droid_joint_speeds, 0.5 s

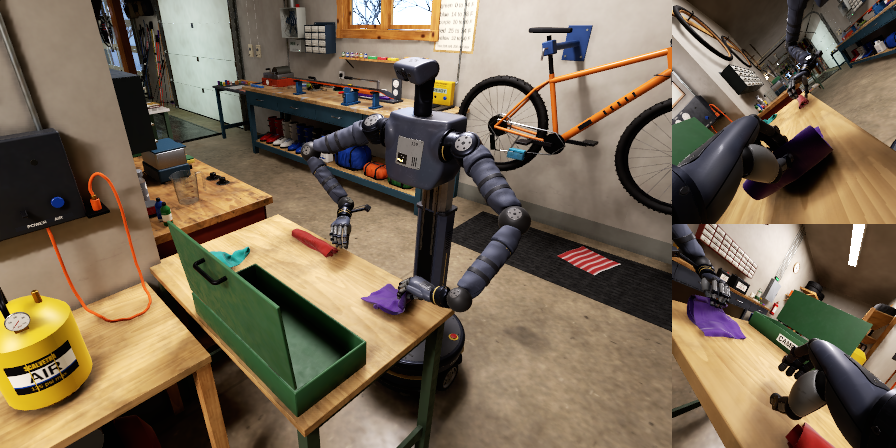R joints 54 56 -122 120 -66 -49 130, 381 -101 68, 41 44 -80, 70 41 59, 35, tips 14 21 124, 21 72 125, 4 72 125, -13 73 122, -27 75 109. L joints 43 57 -74 63 -25 75 60, 452 286 59, 0 -57 -82, 0 82 -57, 2, tips 18 -44 122, 22 -62 126, 4 -60 125, -12 -57 122, -28 -57 109. Torso joints 772. Base. Camera 1371 953 926, -59 -66 -46, -74 68 -2

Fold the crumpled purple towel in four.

[0.00, 0.00, 0.00, 0.00, 0.00, 0.00, 0.00, 0.63, 0.000, 0.000, 0.000, 0.000, 0.000, 0.000, 0.000, 0.000, 0.000, 0.000, 0.000, 0.000, 0.000, 0.000, 0.000, -0.06, -0.21, 0.03, -0.53, 0.10, 0.37, -0.21, 1.00, 0.000, 0.000, 0.000, 0.000, 0.000, 0.000, 0.000, 0.000, 0.000, 0.000, 0.000, 0.000, 0.000, 0.000, 0.000, 0.000, 0.000, 0.000, 0.000]
